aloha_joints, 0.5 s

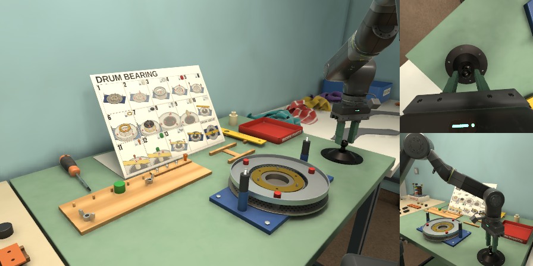R joints 82 53 64 0 63 -22, 85 -618 910, 0 0 -100, 86 50 0, 38. Torso joints 464. Base. Camera 320 348 1239, 24 -91 -34, -96 -27 2
[1.424, 0.930, 1.110, -0.001, 1.103, -0.381, 0.35, 0.464, 0.000, 0.000, 0.000]

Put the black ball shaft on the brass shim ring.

[1.424, 0.966, 1.124, -0.001, 1.055, -0.381, 0.00, 0.464, 0.000, 0.000, 0.000]
